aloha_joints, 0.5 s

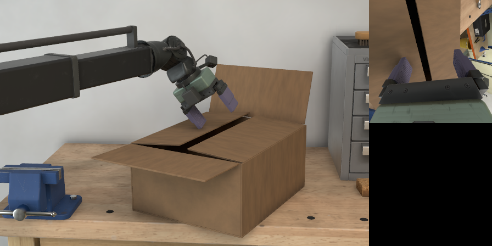R joints 29 205 208 -30 -68 -3, 775 -507 228, 9 -58 -81, -38 -77 51, 94. Torso joints 786. Camera -601 -600 569, 96 12 -26, 12 -99 -2
[0.515, 0.205, 0.208, -0.518, -1.193, -0.050, 1.00, 0.786]

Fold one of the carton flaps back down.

[0.567, 0.207, 0.210, -0.280, -1.193, -0.110, 1.00, 0.786]
